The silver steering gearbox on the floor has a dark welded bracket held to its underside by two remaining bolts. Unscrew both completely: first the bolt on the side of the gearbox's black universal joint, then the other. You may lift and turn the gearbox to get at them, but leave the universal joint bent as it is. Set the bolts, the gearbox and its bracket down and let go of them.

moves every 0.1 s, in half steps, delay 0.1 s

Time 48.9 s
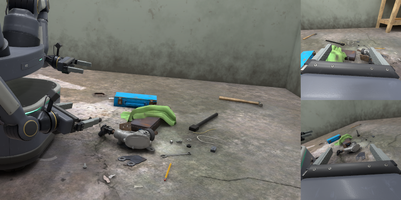C517 R455583491553507585583518447110e392513413 L429575630599507488487510401110e354506677

hold
R500504500 L500504500
R500516500e500516500 L500516500e500516500
R500524500e500526500 L500526500e500526500
R500522500e498524500 L500522500e498524502
Le502510500
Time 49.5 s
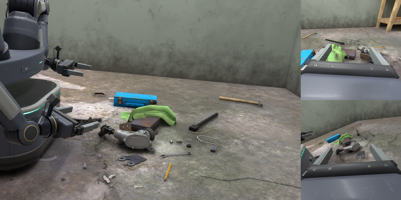C517 R455587491553507585583518447110e392517413 L429579630599507488487510401110e354510677

R498502500 L498502500
hold
hold
L500500500
R502500504498500500490
R505504520490498506500
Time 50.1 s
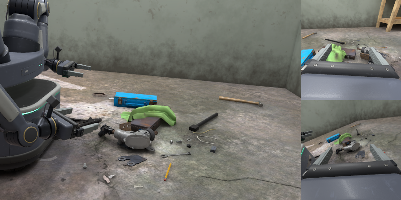C517 R455588491553507585583518447110e392518413 L429580630599507488487510401110e354511677

R511508540482494512500
R516512560472492517500
R520516571463492521500
R522516583457490525500
R522518587455488527500
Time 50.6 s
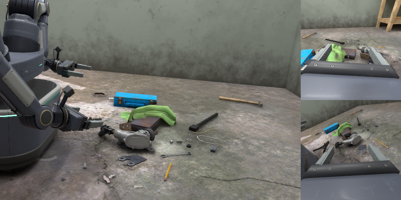C517 R458591503546530583583518447100e402512416 L429580630599507488487510401110e354511677

R520518587455488529500
R520518585455490527500
R522518583459498525500
R524520583461506523500e574522574
R526526581467518519500e558564564 Le500500498
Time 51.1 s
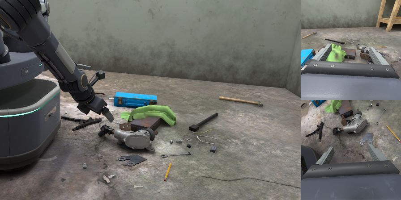C517 R464596527527570566583517447100e427502434 L429580630599507488487510401110e355511677

R530530579472532513500e552582567
R534532575476542507500e548588579
R536532577478548501500
R536534575480552499500
R536532575482552498500
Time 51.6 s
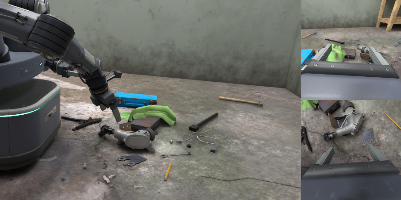C517 R471603546531586541565512425100e441522456 L429580630599507488487510401110e354511677

R536534571484550494500
R534536567486546492500
R533542555488538494500
R533544541492528494500e501512602
R529540523496518496500e502490576
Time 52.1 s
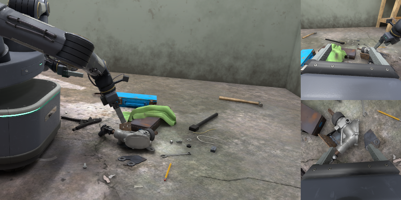C517 R481614567545589508523497403100e447534490 L429580630599507488487510401110e354511677

R524532511498508496500e501490550
R514518502e499496522
hold
hold
hold
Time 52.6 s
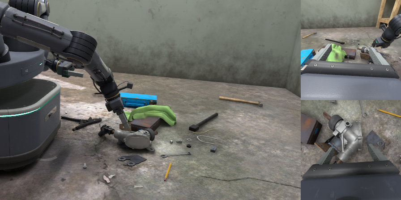C517 R486622570548588502515494401100e447533501 L429580630599507488487510401110e354511677

R500498500
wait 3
R500498500
hold
hold
R508510498
R516524496
R522538495e495508520
R526546495e493510528
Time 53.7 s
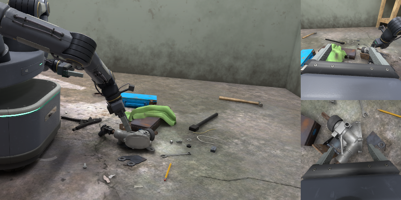C517 R488625570548588502515494401100e447534502 L429580630599507488487510401110e354511677

R528550497e489518532
R530552499e487522540
R528546501e485524536
R524540501
R516528500
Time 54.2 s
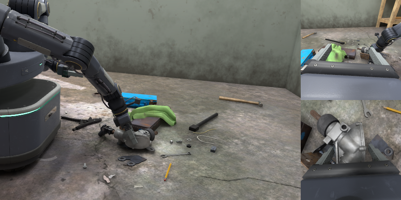C517 R496639569548588502515494401100e443539511 L429580630599507488487510401110e354511677

R510516500
R504508500
R502502500
hold
hold
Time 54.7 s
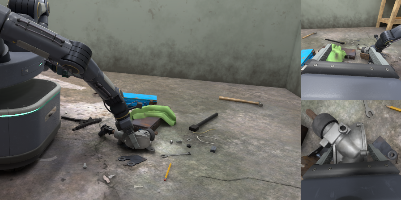C517 R498642569548588502515494401100e441543513 L429580630599507488487510401110e354511677

R502500500498502500460 L500498500500500500460
R502500500498502500460 L500498500500500500460
R502500500498500500460 L500498500500500500460
hold
R500500500500500500460 L498498498500500500460
R500498496500502498460 L498498498500500500460
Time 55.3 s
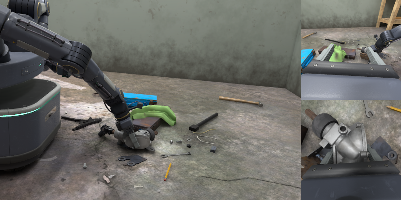C517 R498643570548588502516494401077e441543514 L429580630599507488487510401089e355511677

R500498498500502498490 L500498500500500500460
R500498498500500500490 L500498500500500500462
R500498498500500500490
hold
hold
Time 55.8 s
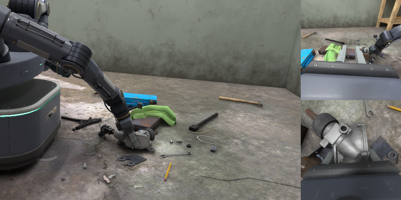C517 R498643570548588502515494401077e441543514 L429580630599507488487510401022e355511677

hold
R500496498 L504496496506502498500
R500492498 L512492492516508500500
R500486498 L516488488524514501500
R500476498 L518486486528516501500
R502462498 L522484485532518501500
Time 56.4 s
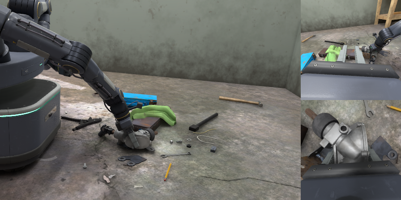C517 R498643570548588501515493401077e441543514 L432579629598509483482520404022e357508678

R504448502 L528482483538520501500
R506432506508500498500 L528480483540522499500
R500410506510496498500 L531480481542526497500
R498400506512490496500 L531478479544528497500
R498398504514484492500 L533478479544528495500
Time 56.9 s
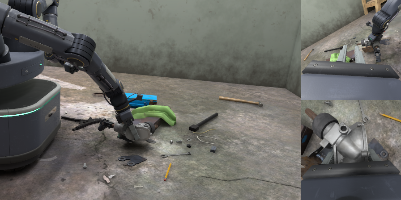C517 R497631569549587501517491402077e446534510 L439575624593517469464551422022e367496677

R498404506516480488500 L531480479544530493500
R496404506518474486500 L531478477544530491500
R494412506518472484500 L531476477542530489500
R494420506519470480500 L529476479542532487500
R496428506517472478500 L529478479542534485500
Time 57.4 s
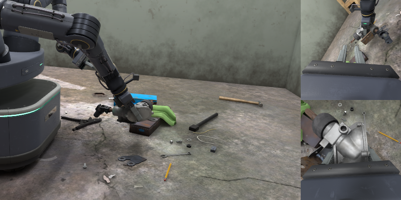C517 R496609570556580520537497407077e450518495 L448569618584528453452579461022e378482673

R496434504515474478500 L529478477540532483500
R496438502513476478500 L527476477538532483500e523468481
R494440502513476476500e492514442 L527476477539534481500
R494444502513478474500e488528442 L525476479537534479500
R494448500511480472500e487526450 L525476477537536477500
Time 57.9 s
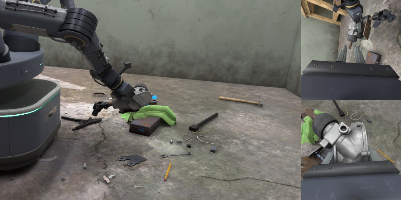C517 R496594571565563542559493420077e450515480 L456563612572536441461592508022e385471667

R496448500509480470500e487522458 L525476477537534477500
R496452498507482472500e485526460 L525478479535534477500
R496452498507484470500e485526464 L523474477533536475500
R494454498507486470500e485528470 L523476477533534473500
R494456496505488468500e485528472 L523476477533534473500
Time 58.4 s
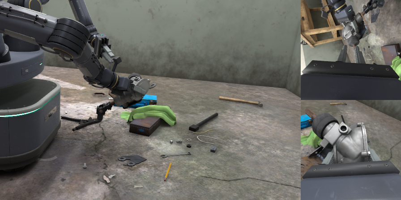C517 R495584570572540557568475431077e446522469 L463557606560543432490588546022e392464661

R496456496503490466500e487524478 L523474477531536471500
R496460496501492466500 L521474475531536471500
R496460496501492466500 L521476475531534471500
R496460496501494466500 L521476477529534471500
R496460496501496466500 L521474477529536469500
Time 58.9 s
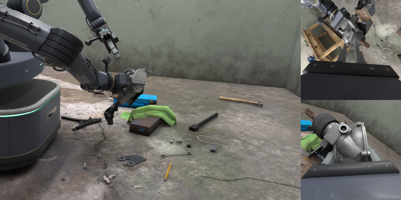C517 R494575569575516564563451439077e443529463 L469551600549549428530568567022e396459655

R496464496499498466500 L521474475529536469500
R498464494499498466500 L521476475527536469500
R496466494499500468500 L519476474527536469500
R496466494497502468500 L517476474527536469500
R496468494497504466500 L517474474527534469500
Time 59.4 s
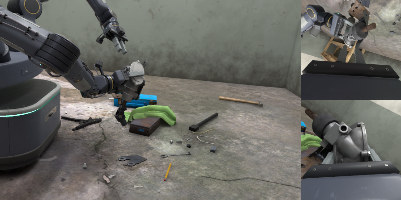C517 R493568568574493566544430444077e441533462 L474545593539556426569536563022e400455650

R496468494497504464500 L517476474525534469500
R496468494495504464500 L519474474527536467500
R498466494495506464500 L517476474527538469500
R496470494495506464500 L515476474525536469500
R494472496495506464500 L515476472525538469500
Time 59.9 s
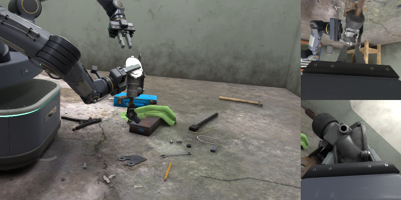C517 R492562566571474565516415449077e441534463 L479539587532563429592499540022e402452645

R496472494493508464500 L515476472525536471500
R496472494493508462500 L515476470525538471500
R498474492493508462500 L515476472525538471500
R496472494493508462500 L513476470527538469500
R496472492493510462500 L513476470527538471500
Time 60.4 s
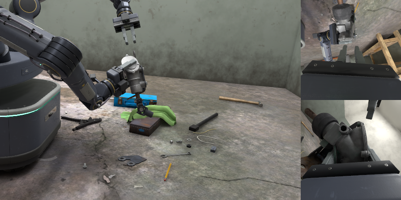C517 R491558565564458565484411458077e442535466 L484533579526571435594467502022e406449640

R496472494493512462500 L511478470525540473500
R496474494493512462500 L511478470525540473500
R494474494493510462500 L509478468525540473500
R494476492491510462500 L509476466525542475500
R494478494491512460500 L507478466525542477500
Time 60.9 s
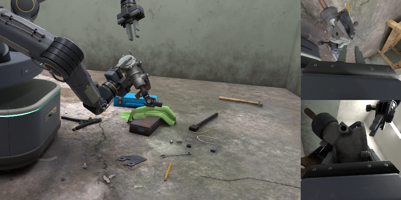C517 R490554563554445564452418470077e443535468 L487527571523579444575448459022e409447633

R496478494491512460500 L505480466525542477500
R494478494491510460500 L503480466527542477500
R494476494493510462500 L501480464525542479500
R494476494493512460500 L501480462525544481500
R494480494493512460500 L499484464524544483500
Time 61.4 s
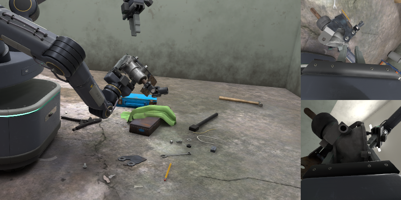C517 R488552561541436565425435485077e443535470 L489522562520587455540450423022e413445627

R494480494495512458500 L495486462526546483500
R492480494495512458500 L493488462524546485500
R492480494495512458500 L491490462524546487500
R492482492495512458500 L489496464522544489500
R492484494495512458500 L489500466518540490500
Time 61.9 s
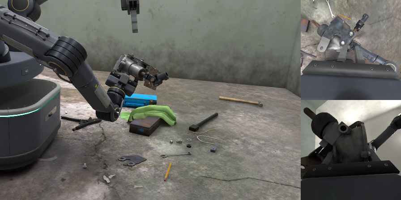C517 R487550559527429566407463498077e444535472 L488519552517593468496468405022e418446618

R492484494495512458500 L489506470516534492500
R492484492495512458500 L491510474514530494500
R492484494497510460500 L493514476512526494500
R492484494499510462500 L495516480510520496500
R492484496499508464500e500504508 L496520484508514498500
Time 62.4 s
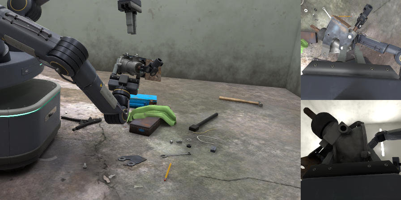C517 R485549556512427567401493509077e445535475 L486521545514596477466483408022e423448612

R494486496499508470500e500502504 L498520490504508498500
R496488498501506480500e502498506 L498518492e508504488
R496488502500502488500 L500516494
L500512496
L500506500
